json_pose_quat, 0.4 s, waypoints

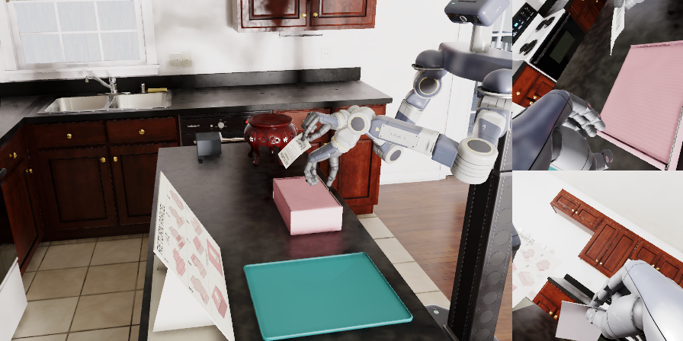R 595 -42 253, 75 27 -61, 57 20 80, 0, tips 16 42 124, 18 52 125, 6 45 63, -10 43 56, -22 42 51. L 588 148 179, 0 0 -100, -79 62 0, 26, tips 15 -26 125, 21 -67 126, 4 -67 125, -12 -68 122, -27 -70 109. Base. Camera 994 1434 750, -15 -92 -37, -99 16 -2
{"right": {"position": [0.595, -0.042, 0.253], "rotation": [0.255, 0.518, 0.731, 0.364], "gripper": 0.000, "thumb": [0.016, 0.042, 0.124], "index": [0.018, 0.052, 0.125], "middle": [0.006, 0.045, 0.063], "ring": [-0.010, 0.043, 0.056], "little": [-0.022, 0.042, 0.051]}, "left": {"position": [0.588, 0.148, 0.179], "rotation": [0.002, 0.438, -0.899, 0.001], "gripper": 0.026, "thumb": [0.015, -0.026, 0.125], "index": [0.021, -0.067, 0.126], "middle": [0.004, -0.067, 0.125], "ring": [-0.012, -0.068, 0.122], "little": [-0.027, -0.070, 0.109]}, "base": [0.000, 0.000, 0.000]}

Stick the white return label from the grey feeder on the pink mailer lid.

{"right": {"position": [0.594, 0.013, 0.209], "rotation": [0.265, 0.490, 0.731, 0.394], "thumb": [0.020, 0.052, 0.120], "index": [0.019, 0.040, 0.120], "middle": [0.006, 0.044, 0.063]}, "left": {"position": [0.619, 0.132, 0.155], "rotation": [-0.003, 0.333, -0.943, 0.008], "index": [0.021, -0.068, 0.126]}}
